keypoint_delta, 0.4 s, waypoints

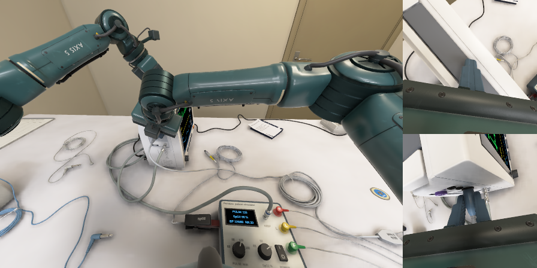R -137 242 360, -30 78 54, 92 39 -7, 17. L -124 145 510, 48 81 35, 56 3 -83, 0. Base. Camera 422, 0 56 83, 100 0 0

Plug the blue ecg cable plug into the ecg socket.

R500501501516507499484493501 L502515504496505493496506494 B500500500
